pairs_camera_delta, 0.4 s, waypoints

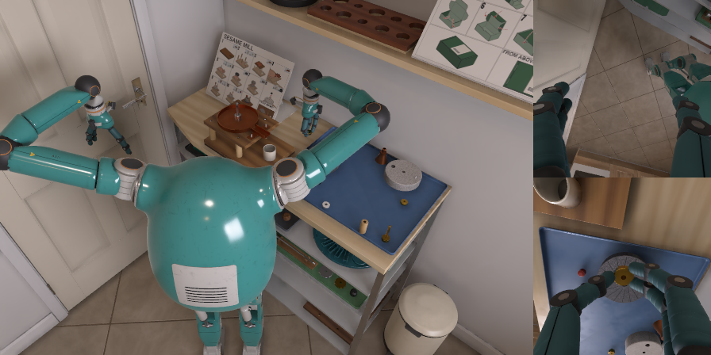R 162 -183 1626, 1 68 73, 47 -65 60, 17, tips 0 -17 145, 12 16 146, -12 16 147. L -538 -112 1425, 1 69 73, 93 27 -26, 126, tips 0 75 145, 12 -74 147, -12 -74 147. Base. Camera 1198, 0 -69 -73

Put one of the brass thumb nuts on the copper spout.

R: position x=-112 y=-45 z=-4 rotation rx=-0.4 ry=-25.7 rz=-26.7 grip=-14 thumb thumb_x=+0 thumb_y=+10 thumb_z=-4 index index_x=+0 index_y=-7 index_z=-2 middle middle_x=+0 middle_y=-9 middle_z=-3 | L: position x=+0 y=+0 z=+1 rotation rx=+0.0 ry=+0.0 rz=-0.1 | base forward=+0 left=+0 turn_left=+0.0
